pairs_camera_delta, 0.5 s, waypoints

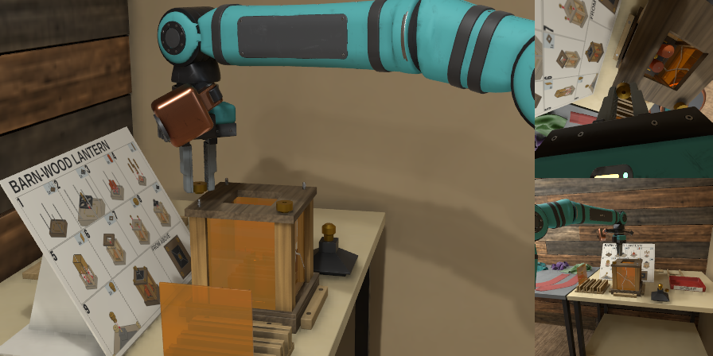R -105 8 1176, 1 97 24, 93 -10 36, 23. Camera 518, -2 -97 -24

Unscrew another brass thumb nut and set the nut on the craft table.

position x=+19 y=-66 z=+56 rotation rx=+0.7 ry=+41.2 rz=+10.3 grip=-10
